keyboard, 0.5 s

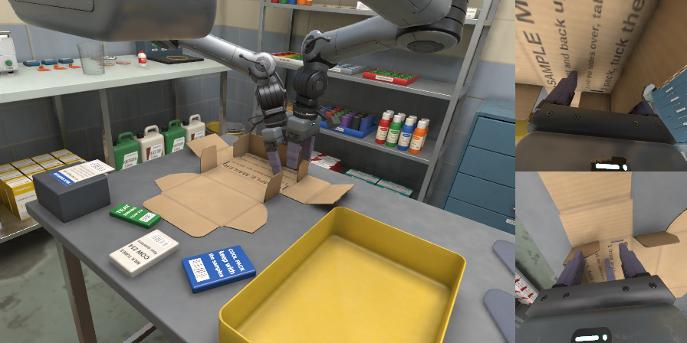R 141 371 837, 0 100 1, -61 1 -79, 63. L 116 424 907, 31 94 -16, 59 -6 80, 82. Base. Camera 451, 3 45 89, 100 -7 0

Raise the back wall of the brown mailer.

R> a28 r25 s42 i1 z25 L> a1 f13 s1
